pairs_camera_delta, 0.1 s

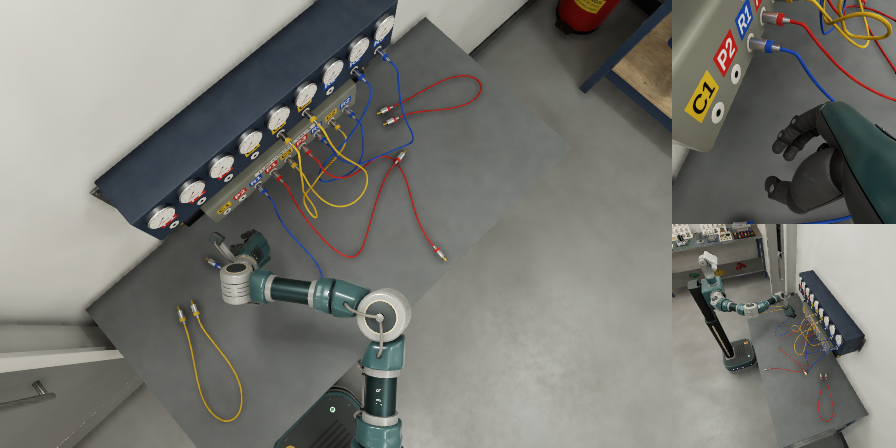R -247 50 1203, -54 -4 84, 72 -54 44, 24, tips 15 27 124, 24 66 126, 6 66 125, -10 40 66, -21 39 60. Base. Camera 1322, 0 -22 -97

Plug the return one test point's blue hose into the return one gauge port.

position x=-23 y=+16 z=+13 rotation rx=-0.8 ry=+10.8 rz=-10.2 grip=+1 thumb thumb_x=+0 thumb_y=+0 thumb_z=-1 index index_x=+0 index_y=+0 index_z=-1 middle middle_x=+0 middle_y=+0 middle_z=+0 ring ring_x=+0 ring_y=+0 ring_z=+0 little little_x=-1 little_y=+0 little_z=+0 | base forward=+0 left=+0 turn_left=+0.0
